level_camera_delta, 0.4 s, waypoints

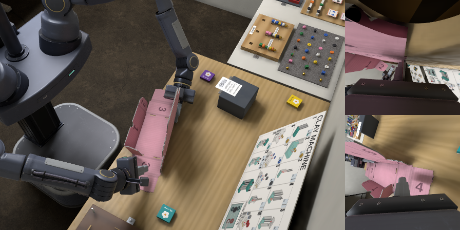R -94 1073 513, 44 70 56, 10 58 -81, 0. L 9 1095 727, -22 45 -86, 97 6 -22, 2. Base. Camera 1896, 0 83 56, 100 0 0

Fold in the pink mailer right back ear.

R527502480482499471500 L500502500500500500498
